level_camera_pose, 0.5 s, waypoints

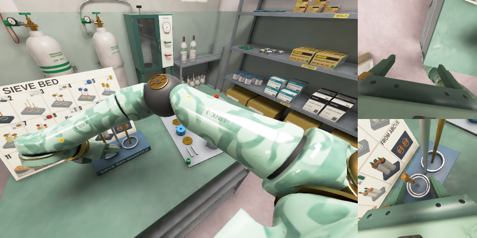R -265 399 302, 15 80 58, 97 0 -25, 62. L -514 225 -52, 0 100 0, 83 0 56, 110. Base. Head -34 40. Camera 457, 0 65 76, 100 0 0
R434600325515580558597500475062 L372556237500600500583500556110 B500500500 E500500

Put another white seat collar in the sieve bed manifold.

R436577329508581558599499488062 E501500
